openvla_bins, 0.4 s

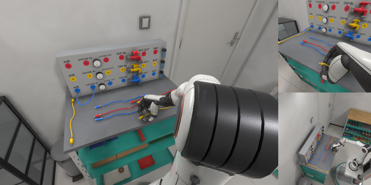R 15 142 731, -44 83 35, -50 -55 67, 0, tips 25 51 155, 27 78 156, 9 64 89, -14 61 79, -31 59 72. Base. Head -23 38. Camera 586, 0 -78 -62

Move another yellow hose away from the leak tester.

120 145 136 127 127 128 1 128 127 128 128 129 128 128 128 128 128 128 128 128 128 128 128 128 128 128 128
